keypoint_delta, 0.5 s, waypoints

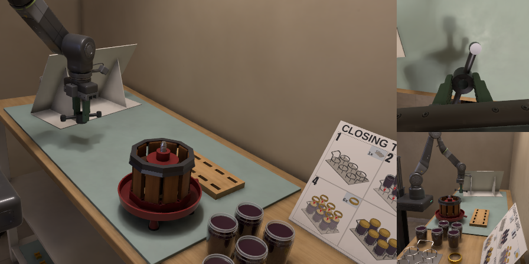R -335 481 1126, -1 100 1, 82 1 -58, 33. Base. Camera 600, 4 40 91, 99 -10 0

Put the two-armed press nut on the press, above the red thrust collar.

R628438363526500506478499490 B500500500
